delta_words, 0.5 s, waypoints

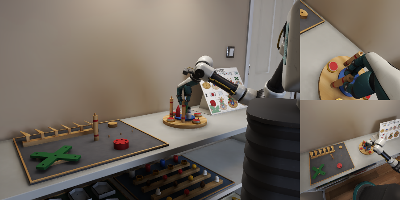R 173 258 1200, -1 100 1, -61 -1 79, 13, tips 15 33 124, 24 60 126, 6 61 125, -10 42 56, -22 41 51. Base. Camera 1205, 0 20 98, 100 0 0

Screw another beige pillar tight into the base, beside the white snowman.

R left 2 cw 33 close 13t500501500i500499500m500499500r500500499l500500500 B500500500
